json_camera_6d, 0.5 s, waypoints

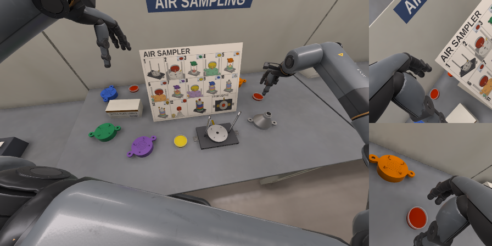R 410 -185 631, 0 59 81, 34 -76 56, 75, tips 17 1 124, 28 92 125, 6 93 124, -13 40 67. L -226 -231 412, 0 58 81, -20 80 -57, 96, tips 17 13 122, 29 -106 123, 6 -107 125, -18 -107 121. Base. Camera 497, 0 -58 -81
{"right": {"position": [0.410, -0.185, 0.631], "rotation": [-0.941, -0.272, 0.200, 0.337, -0.758, 0.558], "gripper": 0.075, "thumb": [0.017, 0.001, 0.124], "index": [0.028, 0.092, 0.125], "middle": [0.006, 0.093, 0.124], "ring": [-0.013, 0.040, 0.067]}, "left": {"position": [-0.226, -0.231, 0.412], "rotation": [0.980, 0.163, -0.116, -0.200, 0.798, -0.569], "gripper": 0.096, "thumb": [0.017, 0.013, 0.122], "index": [0.029, -0.106, 0.123], "middle": [0.006, -0.107, 0.125], "ring": [-0.018, -0.107, 0.121]}, "base": [0.000, 0.000, 0.000]}

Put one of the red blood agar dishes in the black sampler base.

{"right": {"position": [0.423, -0.178, 0.671], "rotation": [-0.937, -0.283, 0.206, 0.350, -0.761, 0.546], "gripper": 0.075, "thumb": [0.017, 0.001, 0.123], "index": [0.028, 0.093, 0.125], "middle": [0.006, 0.094, 0.124], "ring": [-0.013, 0.041, 0.067]}, "left": {"position": [-0.226, -0.231, 0.411], "rotation": [0.980, 0.162, -0.116, -0.200, 0.798, -0.569], "gripper": 0.096, "thumb": [0.017, 0.013, 0.122], "index": [0.029, -0.106, 0.123], "middle": [0.006, -0.107, 0.125], "ring": [-0.018, -0.107, 0.121]}, "base": [0.000, 0.000, 0.000]}
